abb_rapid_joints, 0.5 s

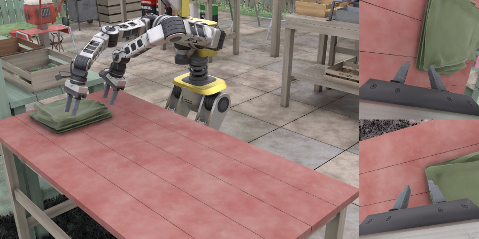R joints 91 -7 -110 33 91 -64 43, 661 -16 904, 38 -3 -92, -1 -100 2, 47. L joints 111 14 -124 98 96 -42 79, 471 -18 907, 24 -27 -93, -6 -96 26, 48. Torso joints 386. Base. Camera 1432 1597 1609, -59 -70 -40, -75 66 -3
T_ROB_R: MoveAbsJ [91.4,-6.6,-110.2,33.0,91.4,-63.9,43.3], vmax, fine, tool0;
T_ROB_R: g_MoveTo 47.0;
T_ROB_L: MoveAbsJ [111.4,13.5,-123.7,97.8,96.3,-42.0,79.5], vmax, fine, tool0;
T_ROB_L: g_MoveTo 48.2;
Set_torso [385.7];
Set_base [0.0,0.0,0.0];

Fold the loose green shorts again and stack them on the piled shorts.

T_ROB_R: MoveAbsJ [96.6,-3.4,-106.4,38.0,94.2,-72.1,42.4], vmax, fine, tool0;
T_ROB_R: g_MoveTo 50.0;
T_ROB_L: MoveAbsJ [116.0,12.6,-118.5,97.3,105.3,-52.0,77.0], vmax, fine, tool0;
Set_torso [387.0];
Set_base [0.2,0.0,0.0];
